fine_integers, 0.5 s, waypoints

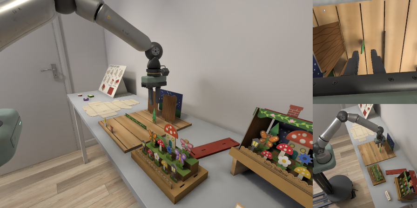R 639 -59 119, 0 0 -100, -100 1 0, 25. Base. Camera 251 -586 315, 58 76 -30, 80 -61 -1
63938,-5882,11935,22119,-22235,-17,2455,0,0,0

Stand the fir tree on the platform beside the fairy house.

64359,-5057,6012,22159,-22248,-27,2455,-15,3,0
